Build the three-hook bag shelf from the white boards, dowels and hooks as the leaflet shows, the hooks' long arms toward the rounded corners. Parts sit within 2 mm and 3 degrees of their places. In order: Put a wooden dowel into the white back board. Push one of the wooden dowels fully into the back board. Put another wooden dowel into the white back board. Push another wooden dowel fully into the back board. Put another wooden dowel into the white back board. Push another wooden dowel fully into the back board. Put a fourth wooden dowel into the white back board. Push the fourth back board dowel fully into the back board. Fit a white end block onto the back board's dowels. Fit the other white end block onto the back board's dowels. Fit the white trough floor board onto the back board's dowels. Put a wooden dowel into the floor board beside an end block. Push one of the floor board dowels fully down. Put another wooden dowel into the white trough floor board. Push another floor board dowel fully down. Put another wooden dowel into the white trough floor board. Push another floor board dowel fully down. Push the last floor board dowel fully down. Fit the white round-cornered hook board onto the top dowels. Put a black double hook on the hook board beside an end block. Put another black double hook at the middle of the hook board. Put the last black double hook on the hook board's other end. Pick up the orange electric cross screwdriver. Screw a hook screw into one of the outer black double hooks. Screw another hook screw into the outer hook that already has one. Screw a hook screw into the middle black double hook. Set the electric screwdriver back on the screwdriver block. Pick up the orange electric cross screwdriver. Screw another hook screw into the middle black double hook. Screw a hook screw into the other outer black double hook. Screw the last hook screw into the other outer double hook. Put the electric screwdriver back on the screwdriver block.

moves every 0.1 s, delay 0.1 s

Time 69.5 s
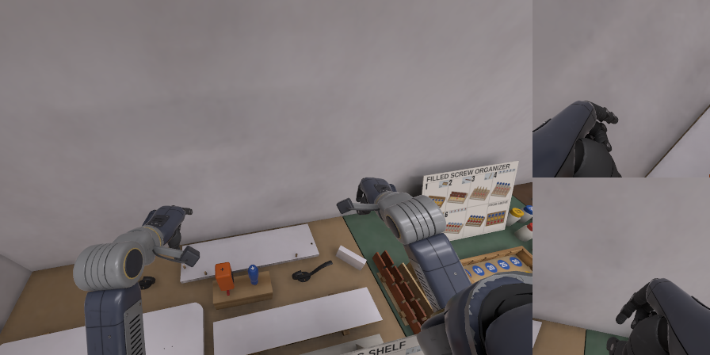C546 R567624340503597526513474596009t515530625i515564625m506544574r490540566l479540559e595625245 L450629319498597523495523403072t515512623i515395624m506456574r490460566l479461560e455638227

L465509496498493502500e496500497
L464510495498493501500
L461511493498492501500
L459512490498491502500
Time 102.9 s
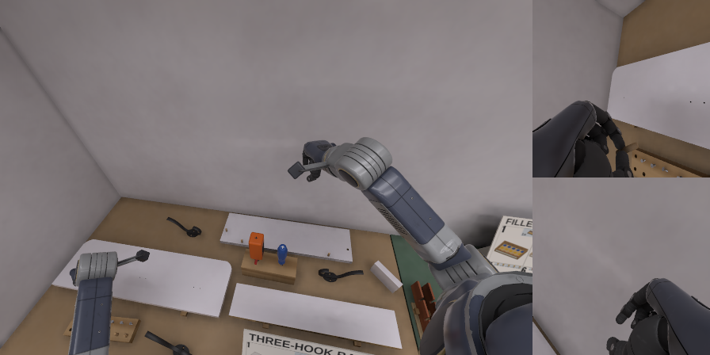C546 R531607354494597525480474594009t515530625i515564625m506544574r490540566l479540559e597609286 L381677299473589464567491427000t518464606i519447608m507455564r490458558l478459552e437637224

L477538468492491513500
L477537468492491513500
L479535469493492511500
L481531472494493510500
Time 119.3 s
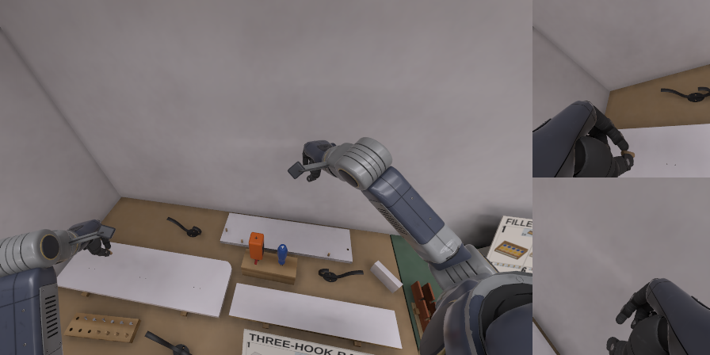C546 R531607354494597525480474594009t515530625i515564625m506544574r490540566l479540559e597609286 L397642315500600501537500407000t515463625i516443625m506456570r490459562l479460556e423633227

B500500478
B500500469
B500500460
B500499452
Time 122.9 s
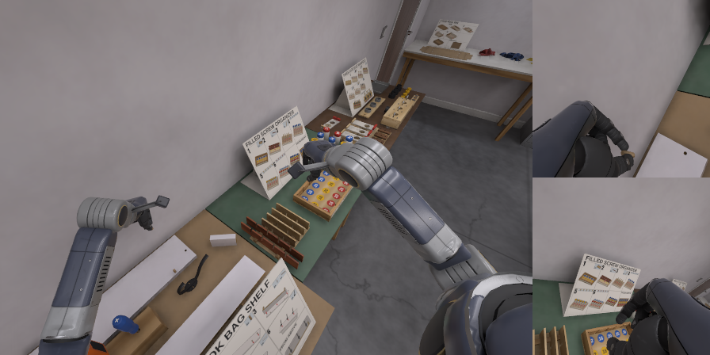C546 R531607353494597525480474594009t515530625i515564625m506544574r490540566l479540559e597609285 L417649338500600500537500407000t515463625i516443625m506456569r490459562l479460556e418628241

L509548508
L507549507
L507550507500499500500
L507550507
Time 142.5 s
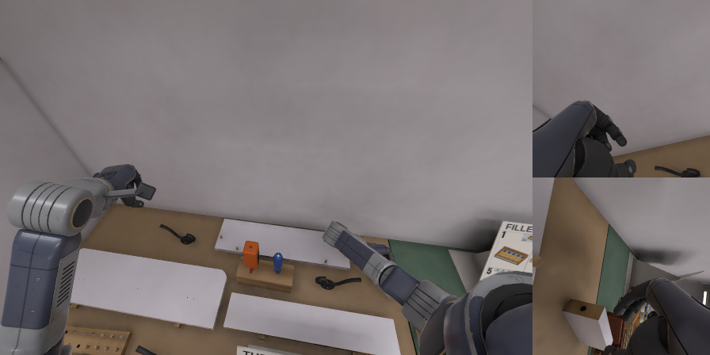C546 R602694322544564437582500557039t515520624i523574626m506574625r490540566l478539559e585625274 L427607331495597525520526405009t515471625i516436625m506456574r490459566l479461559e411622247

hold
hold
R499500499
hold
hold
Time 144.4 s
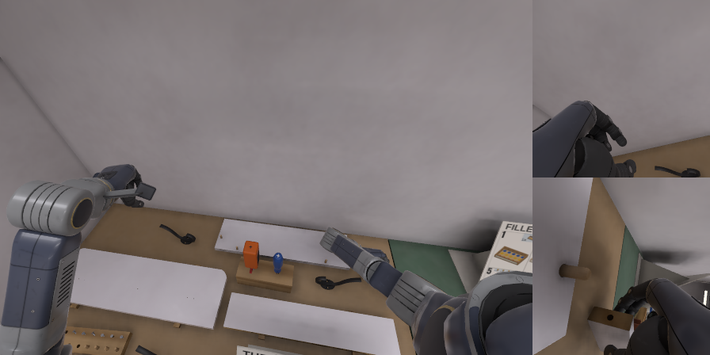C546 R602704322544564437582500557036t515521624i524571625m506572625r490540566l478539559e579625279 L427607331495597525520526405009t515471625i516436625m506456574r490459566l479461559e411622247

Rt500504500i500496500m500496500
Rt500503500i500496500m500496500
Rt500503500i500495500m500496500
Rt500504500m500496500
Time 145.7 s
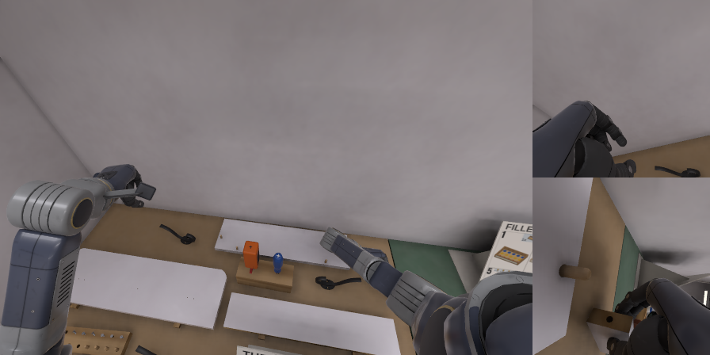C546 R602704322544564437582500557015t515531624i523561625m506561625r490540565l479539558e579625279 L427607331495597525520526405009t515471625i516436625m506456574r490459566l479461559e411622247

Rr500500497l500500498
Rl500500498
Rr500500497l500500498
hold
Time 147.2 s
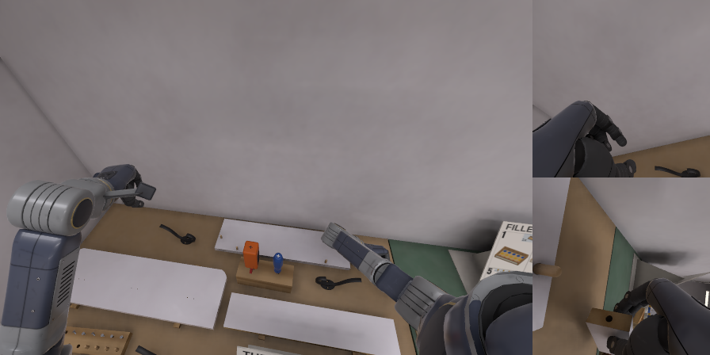C546 R601697323543566438582501558015t516531624i525560625m509561625r490543556l478542551e584625275 L427607331495597525520526405009t515471625i516436625m506456574r490459566l479461559e411622247

R479481512505492513500
R478483513506492514500m496481490
R478484513506492514500
R478484513505492514500
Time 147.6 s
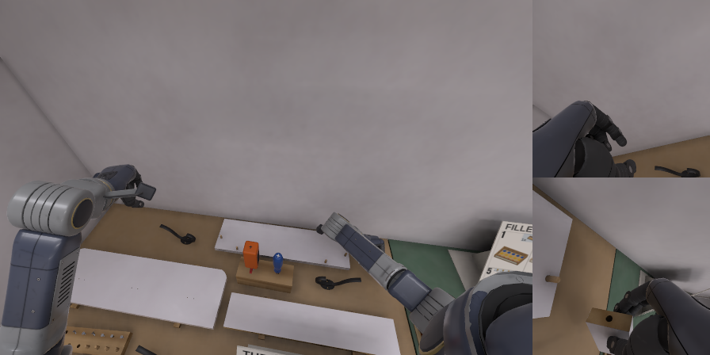C546 R592689329536578448573511567015t516531624i525560625m508561625r490543556l478542551e588625269 L427607331495597525520526405009t515471625i516436625m506456574r490459566l479461559e411623247

R478484513505492514500t506537482m501483491
R478484513506492514500
R478484513506491514500e505498497
R478484513506491514500e505498498
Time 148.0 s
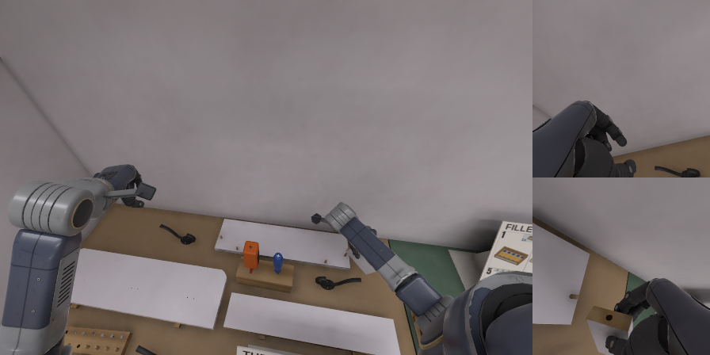C546 R581682335524588459561519577015t518531624i525561625m506560625r490543556l478542551e590625266 L427607331495597525520526405009t515471625i516436625m506456574r490459566l479461559e411622247

R478484514506492515500e503499498
R479484514506492515500e502499499
R480485512506492513500t503537482i495479491e502499500
R484488509505494510500
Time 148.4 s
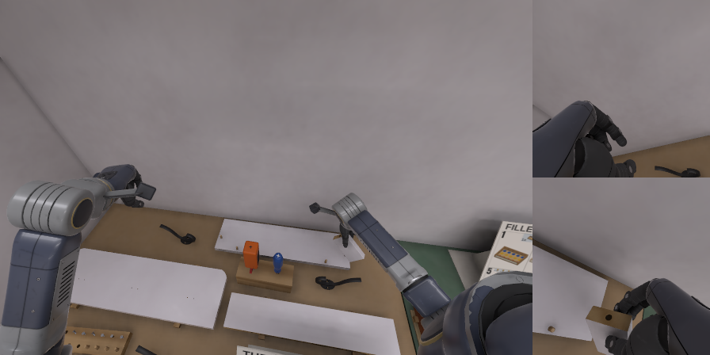C546 R571676342508595469545524586015t518531624i525560625m507560625r490543556l478542551e592624265 L427607331495597525520526405009t515471625i516436625m506456574r490459566l479461559e411622247

R490491506503496507500
R495495503501498504500
R498498500
hold
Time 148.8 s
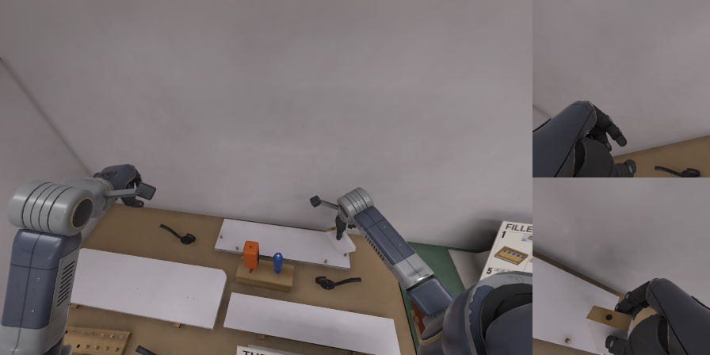C546 R566672346500596473536525590015t518531624i524561625m507560625r490543556l478542551e592624265 L427607331495597525520526405009t515471625i516436625m506456574r490459566l479461559e411622247

hold
hold
Rt502537483m498484492
R500500498
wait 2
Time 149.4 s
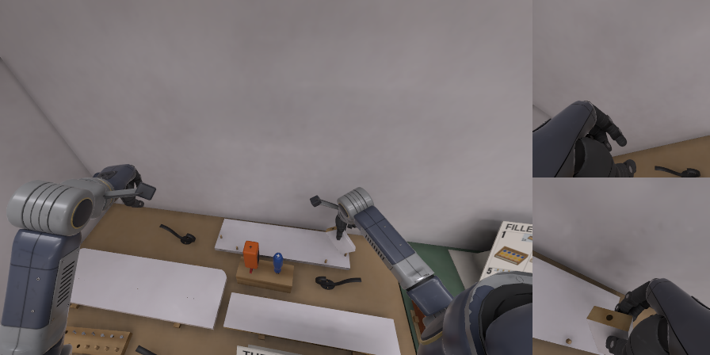C546 R566672346499596473536525590015t516531624i524561625m504560625r490543556l478542551e592624265 L427607331495597525520526405009t515471625i516436625m506456574r490459566l479461559e411622247

hold
B500502504
B500506516
B500512533
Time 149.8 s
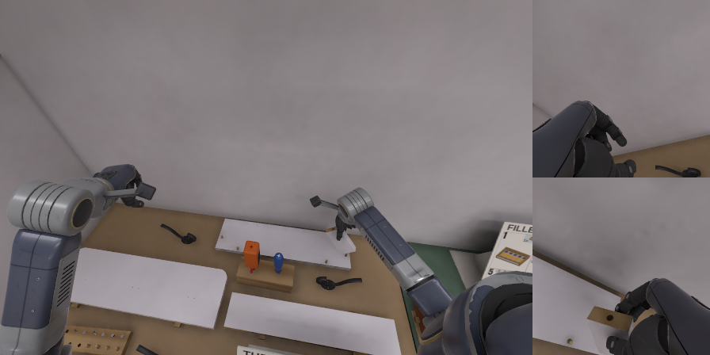C546 R565672346499596473536525590015t516531624i523561625m504560625r490543556l478542551e592624264 L427606331495597525520526405009t515471625i516436625m506456574r490459566l479461559e411622248

B500518549
Rt502537483 B500522559
B499524565
B499524565
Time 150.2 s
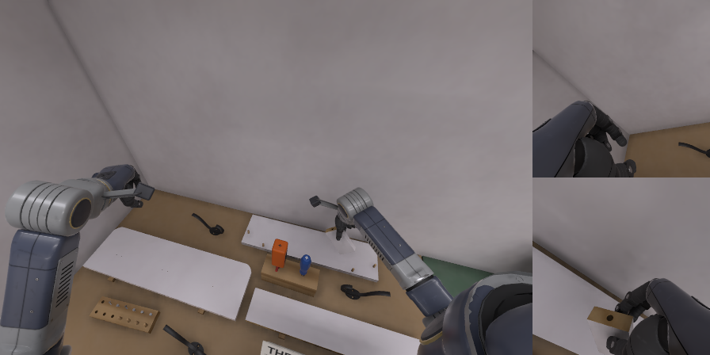C546 R565672345499596473536525590015t516531624i523561625m504560625r490543556l478542551e594624263 L427607331495597525520526405009t515471625i516436625m506456574r490459566l479461559e412622249

B499522559
B500518548
B500512534
B500506517
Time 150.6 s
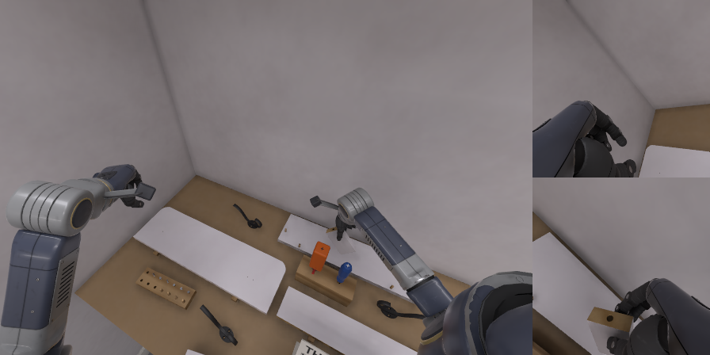C546 R566672346500596474537525590015t515531624i523560625m504560625r490543556l478542551e595624264 L428607331496597526520526405009t515471625i516436625m506456574r490459566l479461559e413622249

hold
hold
hold
hold
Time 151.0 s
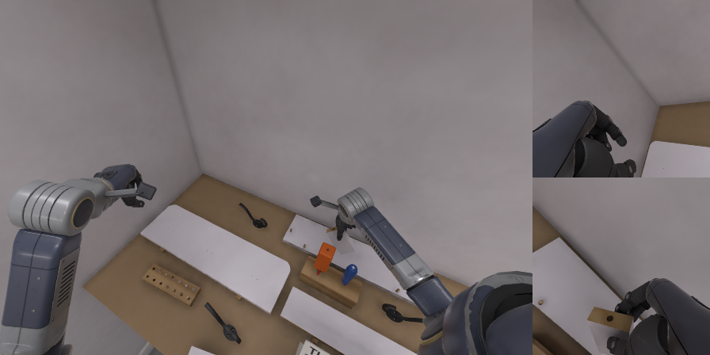C546 R566672346499596473536525590015t515531624i523560625m504560625r490543556l478542551e592624265 L428607331495597525520526405009t515471625i516436625m506456574r490459566l479461559e410622247

hold
R490491503502498504500t502536483i496478491
R483483509504495509500
R479479514505493512500
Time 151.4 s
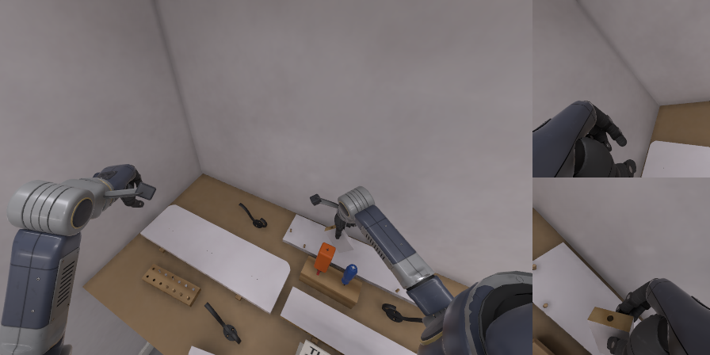C546 R563670347496597475533525591015t514531624i519561625m504560625r490543556l478542551e592624265 L428607331495597525520526405009t515471625i516436625m506456574r490459566l479461559e411622247

R477480516505492513500i503477490
R472485519506492513500
R468491521506492513500
R468496520506492513500t503537483i495480491e496497513
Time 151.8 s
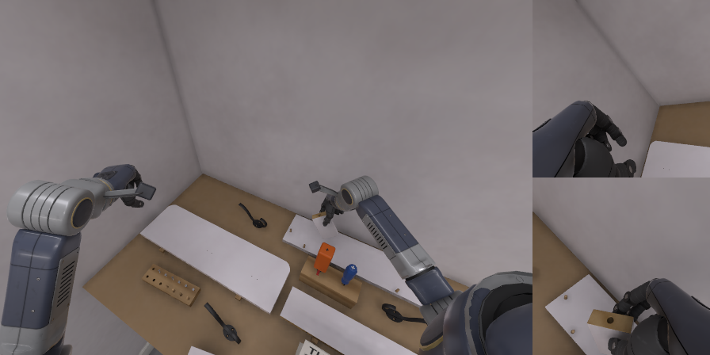C546 R551663355480596481518522596014t512530624i527558625m504561625r490543556l478542551e591623269 L427607331495597525520526405009t515471625i516436625m506456574r490459566l479461559e411622247

R470499518506492514500t506537483i493483493e496498511
R471501518506492514500e494499510
R472505518506492515500t510537483i493484493m501481491
R476512516506492515500t511537483i494482492
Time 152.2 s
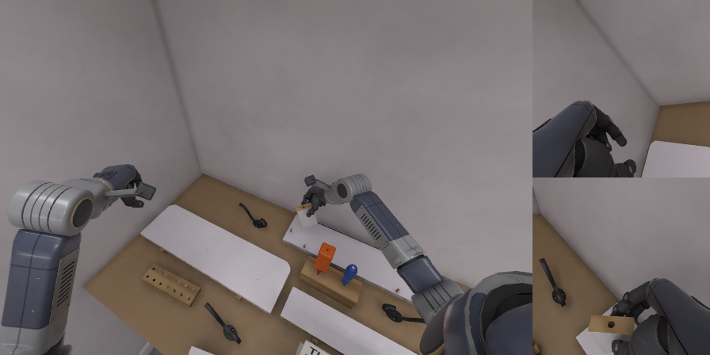C546 R537663364462591485501517599014t508531623i526557625m504562625r490543556l478542551e590622274 L428607331495597525520526405009t515471625i516436625m506456574r490459566l479461559e411622247

R482521511507492515500
R491531506507492515500
R498538502506492514500t511537483i495481491m500482491
R501534499505494511500
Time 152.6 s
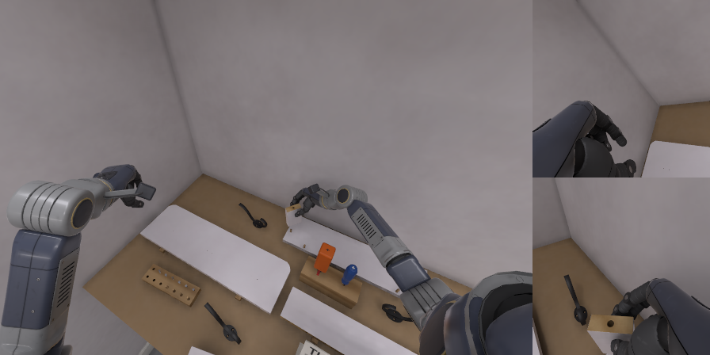C546 R530673369445582486485507599014t509531624i525558625m506562625r490543556l478542551e585624275 L428607331495597525520526405009t515471625i516436625m506456574r490459566l479461559e411622247

R502525498504496508500t512538482
R502513498503498504500
R501504498t513538482i491482491
hold
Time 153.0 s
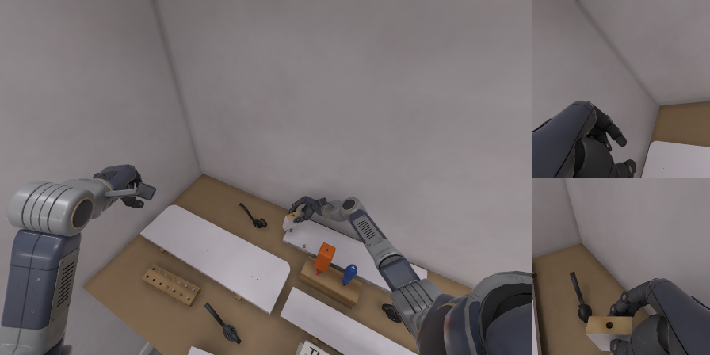C546 R530682369437577487480500598013t511530624i529556624m509562625r490543556l478542551e581626276 L427607331495597525520526405009t515471625i516436625m506456574r490459566l479461559e411622247

Rt513539481i490481490
hold
Rt514539481
R500500499499502500500
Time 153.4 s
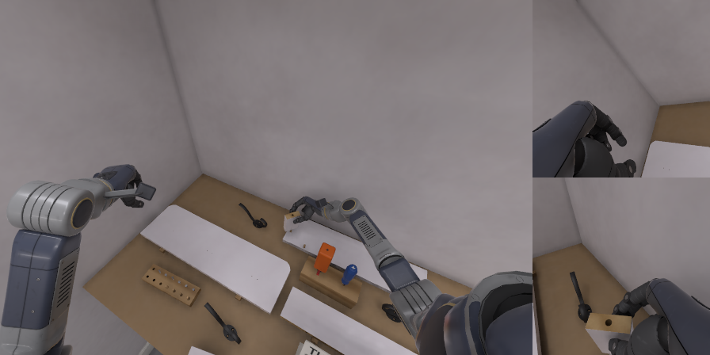C546 R530682369437577487480500598014t514530624i524558625m509560625r490543556l478542551e580626275 L427607331495597525520526405009t515471625i516436625m506456574r490459566l479461559e411622247

R501501499497506500500i496479490m496485493
R502502499496509499500
R502503499495510498500t504540481m498489494e504500496
R502502499496510498500i493477489
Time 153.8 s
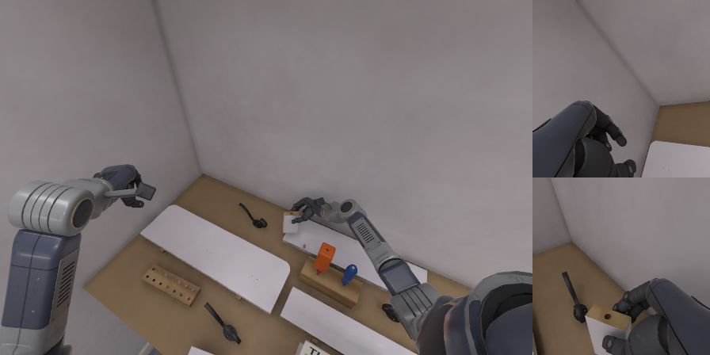C546 R530683369437577490490505599014t521529624i527559625m505557624r490543556l478542551e580627274 L427607331495597525520526405009t515471625i516436625m506456574r490459566l479461559e411622247

R502501499497509498500
R501500499498506499500
R500500499t502539481m499489495
hold
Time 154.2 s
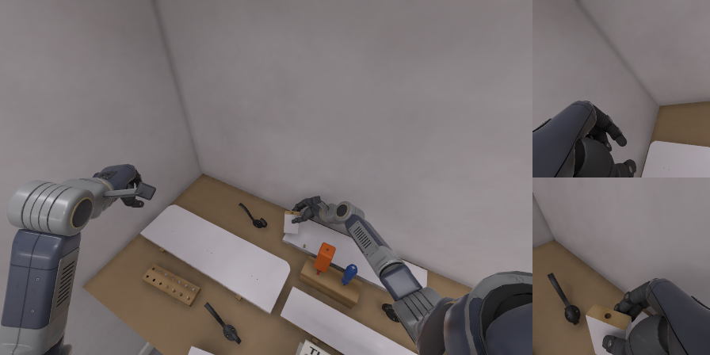C546 R531684370438578493501509600014t521529624i525560625m507557624r490543556l478542551e581627272 L427607331495597525520526405009t515471625i516436625m506456574r490459566l479461559e411622247

hold
Rt501539481
hold
hold
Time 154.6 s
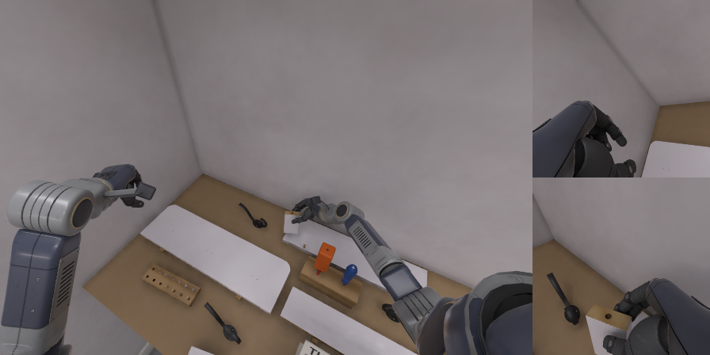C546 R531684370438578493501509600014t520530624i525560625m507558624r490543556l478542551e581627272 L427607331495597525520526405009t515471625i516436625m506456574r490459566l479461559e411622247

R500498498
hold
Rt501539481
hold
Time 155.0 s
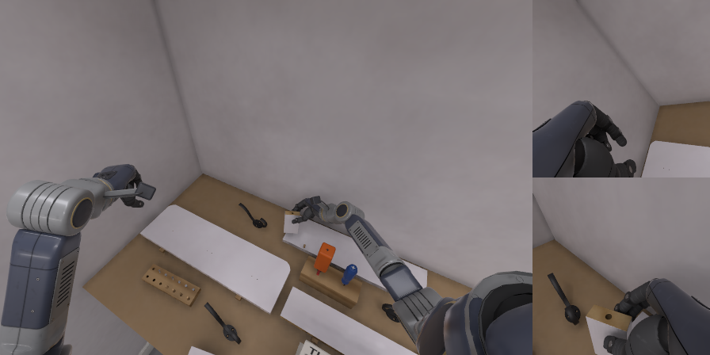C546 R531684369438578493501509600014t520530624i525560625m507558624r490543556l478542551e581627272 L427607331495597525520526405009t515471625i516436625m506456574r490459566l479461559e411622247

hold
R501501499
R501502499
R501503499
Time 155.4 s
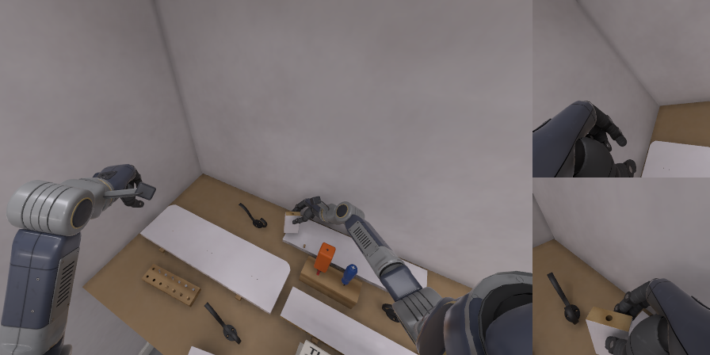C546 R531684369438578493501509600015t517530624i525560625m507559625r490543556l478542551e581627272 L427607331495597525520526405009t515471625i516436625m506456574r490459566l479461559e411622247

R500504499
R500505499t503538482i495478490
R500506498
hold
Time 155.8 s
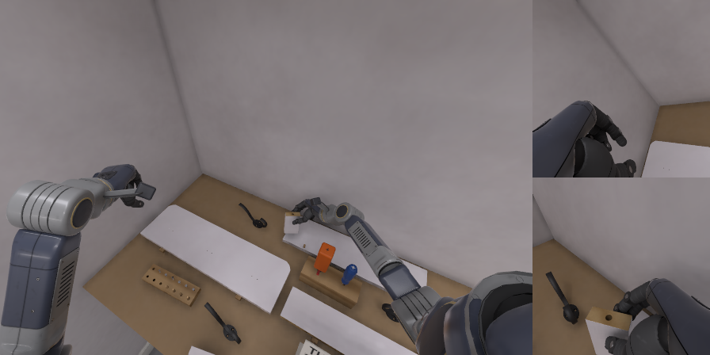C546 R531686370438578494501509600015t518530624i526559625m507559625r490543556l478542551e581627273 L427606331495597525520526405009t515471625i516436625m506456574r490459566l479461559e411622248

R499505498499500500500
Rt501538482i492477489
hold
R500504498
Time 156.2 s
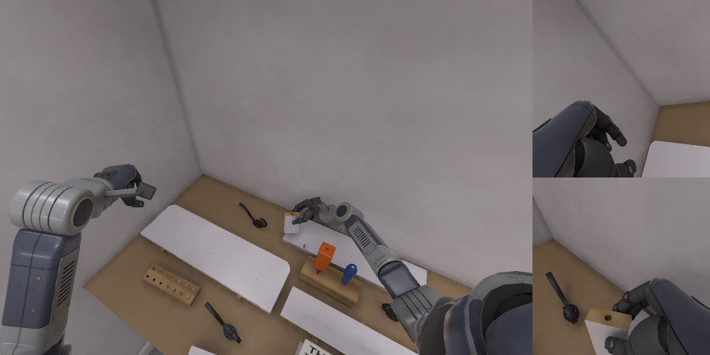C546 R531686370437578493501509600015t518530624i526559625m507559625r490543556l478542551e581627274 L427607331495597525520526405009t515471625i516436625m506456574r490459566l479461559e411622248

R500497497
R499490497
R499490498i496478490
hold
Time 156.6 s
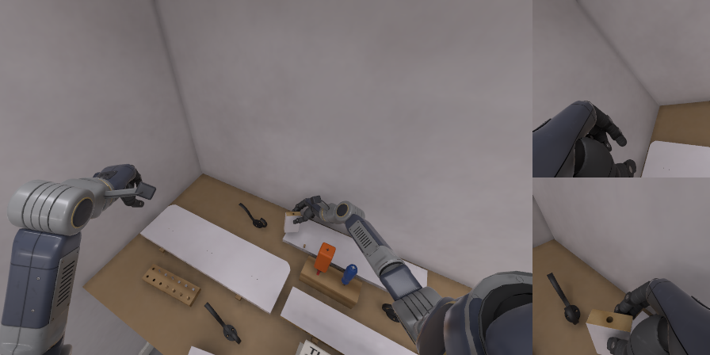C546 R531683369438578493501510600015t514530624i524559625m507561625r490543556l478542551e581627272 L427607331495597525520526405009t515471625i516436625m506456574r490459566l479461559e411622247

hold
hold
R500499500504495501500
R499500501507491502500t508537483m498485493
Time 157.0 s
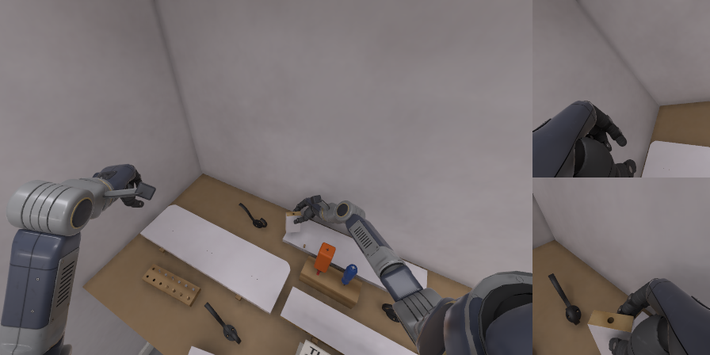C546 R531683369437578493500509600015t512531624i519560625m507561625r490543556l478542551e581627272 L427606331495597525520526405009t515471625i516436625m506456574r490459566l479461559e411622247

R499500501507491503500
R499500501506492503500
hold
hold
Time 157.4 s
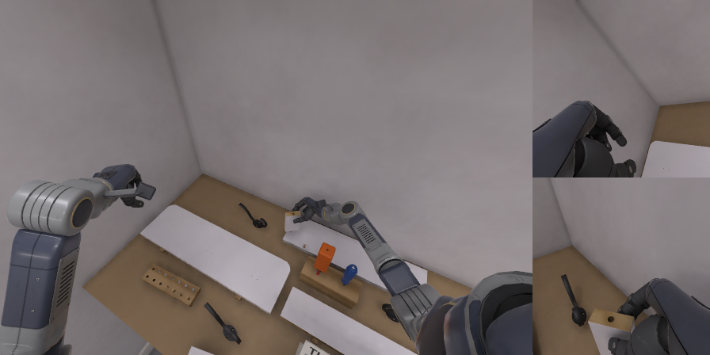C546 R530683370435576492487499599015t513531624i519560625m505560625r490543556l478542551e580627274 L427607331495597525520526405009t515471625i516436625m506456574r490459566l479461559e411622247

R501498498501500500500
hold
R500499499
hold
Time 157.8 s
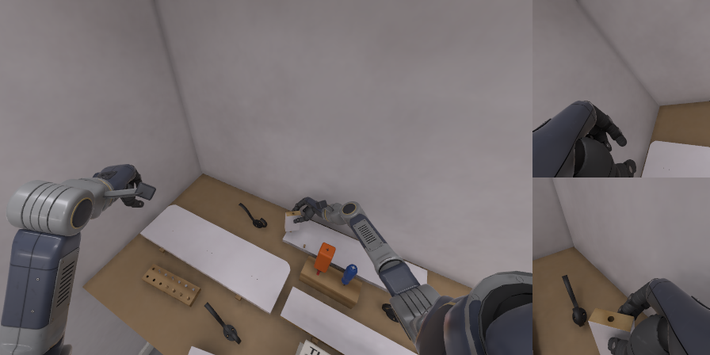C546 R531683370435576493487498599015t514531624i519560625m505560625r490543556l478542551e580627274 L427606331495597525520526405009t515471625i516436625m506456574r490459566l479461559e411622247

R500501499
R500503498
R500504498
R500505498
R500505498
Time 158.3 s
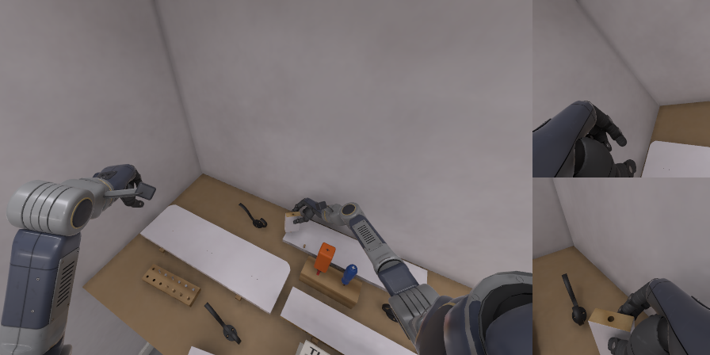C546 R531685370435576492487498599015t514531624i519560625m505560625r490543556l478542551e580627274 L427607331495597525520526405009t515471625i516436625m506456574r490459566l479461559e411622247

R499506498
R499506498499499499500t504537482
hold
hold
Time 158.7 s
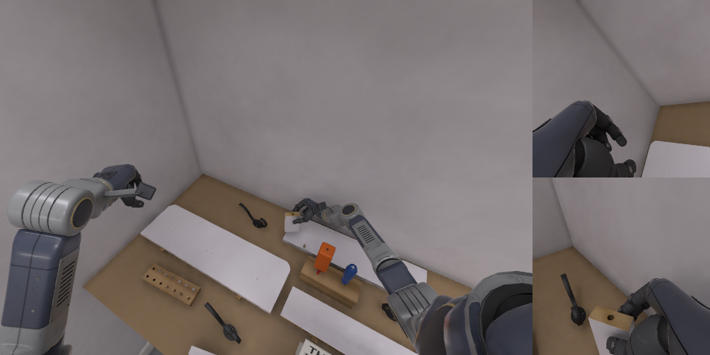C546 R531685371435576493487498599014t516530624i519560625m505559624r490543556l478542551e579627275 L427606331495597525520526405009t515471625i516436625m506456574r490459566l479461559e411622248

R499497497
R499490497e506499497
R499490498e506498499
Rt503537483
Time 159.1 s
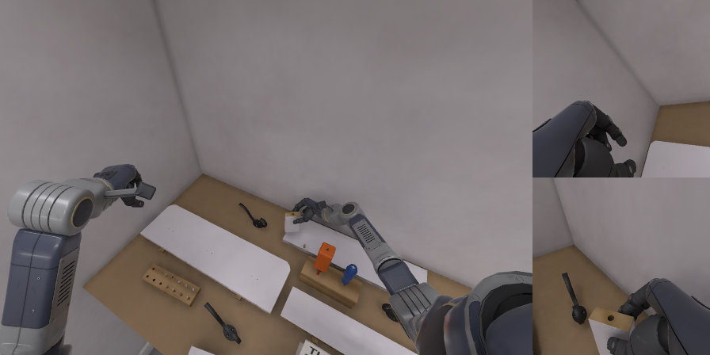C546 R530684370436576492486499599014t515530624i519560625m505559625r490543556l478542551e580627274 L427607331495597525520526405009t515471625i516436625m506456574r490459566l479461559e411622247

R500497498
hold
hold
R500500500502497501500
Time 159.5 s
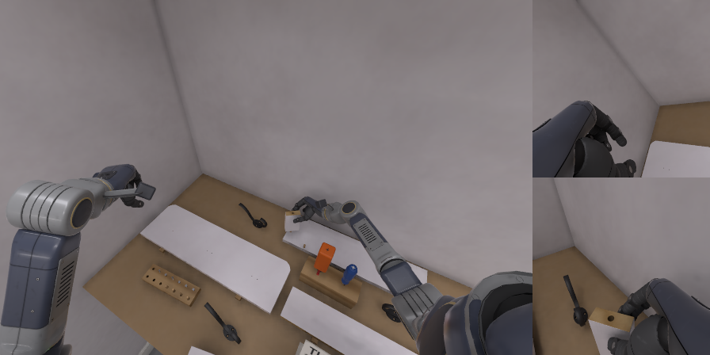C546 R530682370436576492486499599015t514530624i519560625m505559625r490543556l478542551e581627274 L427606331495597525520526405009t515471625i516436625m506456574r490459566l479461559e411622247

R500502500504493502500
R500502500505492502500
R500501500504493502500t502537483
hold
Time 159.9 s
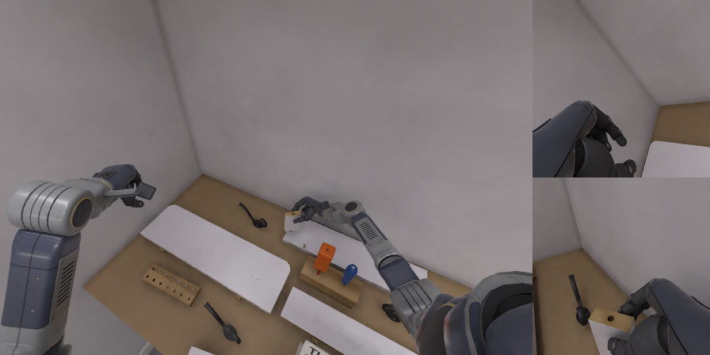C546 R530683370435575490478494597015t514530624i519560625m505559625r490543556l478542551e580626276 L427607331495597525520526405009t515471625i516436625m506456574r490459566l479461559e411622247

R500498499501499501500
hold
hold
R500501498
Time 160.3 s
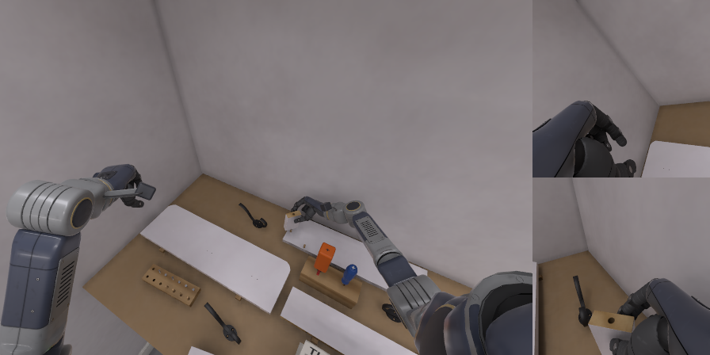C546 R530683370434574489475492596015t511531624i519560625m505561625r490543556l478542551e579626277 L427606331495597525520526405009t515471625i516436625m506456574r490459566l479461559e411622247

R500503498
R500504499
R500504499t507536483m500484492
R500505499
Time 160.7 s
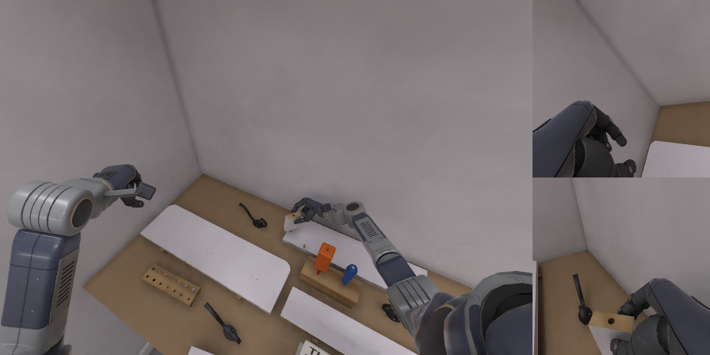C546 R530685370434574489475492596015t510531624i519560625m505561625r490543556l478542551e579626278 L427606331495597525520526405009t515471625i516436625m506456574r490459566l479461559e411622247

R500506498
R499506497500500499500
R499506497
hold
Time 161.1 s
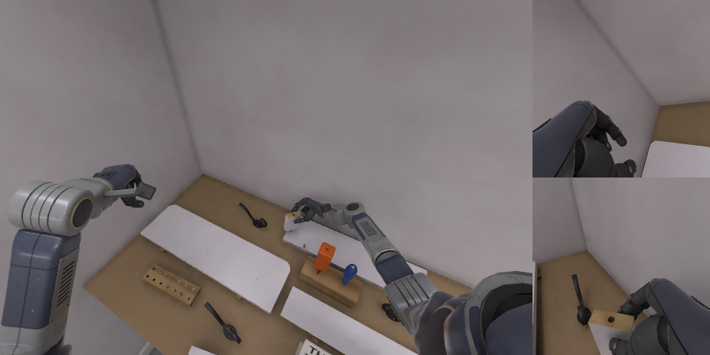C546 R531685371434574490475491596015t512531624i519560625m505561625r490543556l478542551e578626279 L427606331495597525520526405009t515471625i516436625m506456574r490459566l479461559e411622248

hold
R499498496
R499491496
R499490498
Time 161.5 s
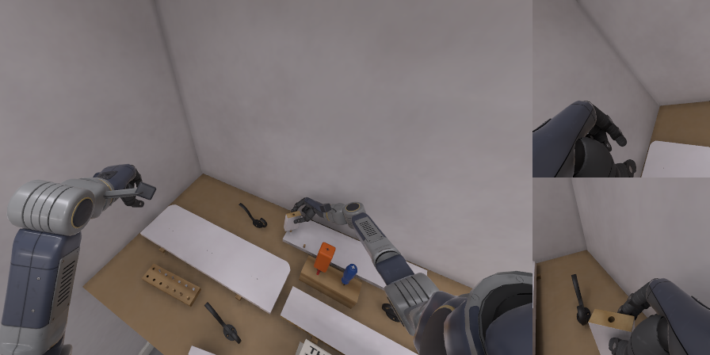C546 R531685371434575490475491596015t512531624i519560625m505561625r490543556l478542551e579626278 L427607331495597525520526405009t515471625i516436625m506456574r490459566l479461559e411622248

hold
hold
hold
R500500498498503500500
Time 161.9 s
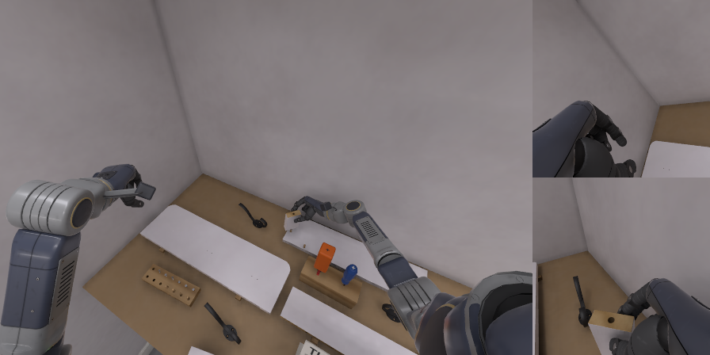C546 R530682370434575490475492596015t512531624i519560625m505561625r490543556l478542551e579626277 L427606331495597525520526405009t515471625i516436625m506456574r490459566l479461559e411622247

R500501498496506499500
R500501497496506499500
R501501497497505500500
R501500498498503500500
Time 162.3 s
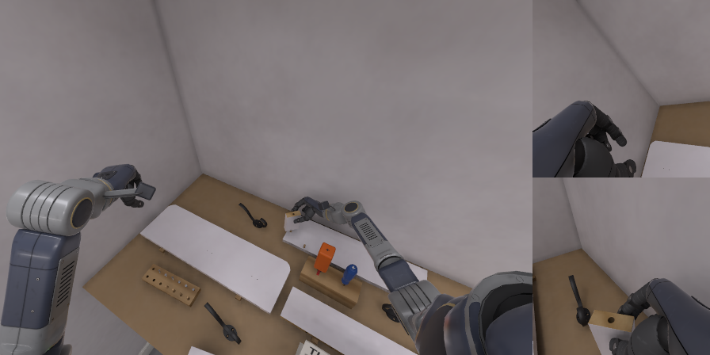C546 R530683370434575491482496598015t512531624i519560625m505561625r490543556l478542551e580627275 L427606331495597525520526405009t515471625i516436625m506456574r490459566l479461559e411622247

R500499499
hold
hold
R500501499
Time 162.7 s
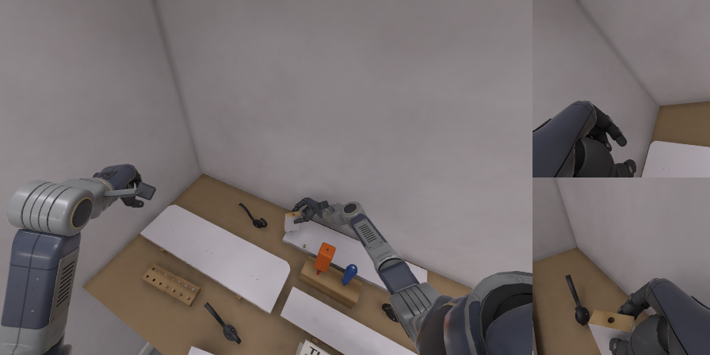C546 R530683370434575491484498599015t512531624i519560625m505561625r490543556l478542551e580627274 L427606331495597525520526405009t515471625i516436625m506456574r490459566l479461559e411622247

R501502499
R501503499
R500504499
R500505499
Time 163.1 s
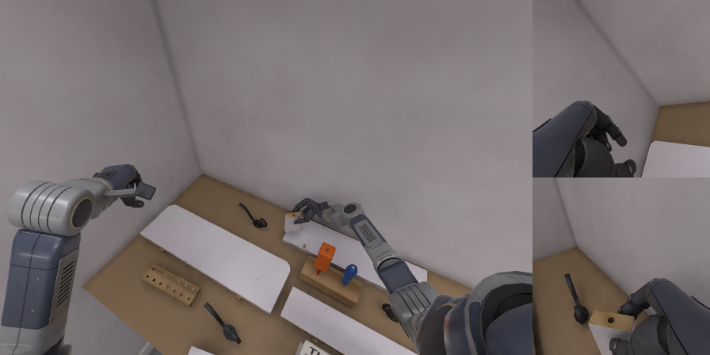C546 R531685370434575491484498599015t512531624i519560625m505561625r490543556l478542551e579627275 L427606331495597525520526405009t515471625i516436625m506456574r490459566l479461559e411622247

R500505498
R500503498
hold
hold
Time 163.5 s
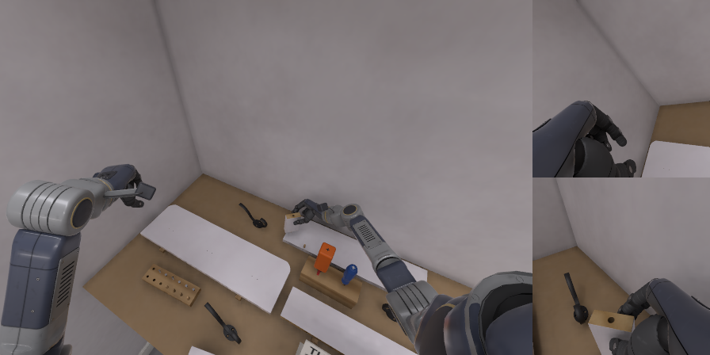C546 R531686370434575491484498599015t512531624i519560625m505561625r490543556l478542551e579627275 L428607331495597525520526405009t515471625i516436625m506456574r490459566l479461559e411622247

Rt507536484
hold
R500504498
R500506498t504528489i501481492m500488494
Rt501510497i501494498m500496498
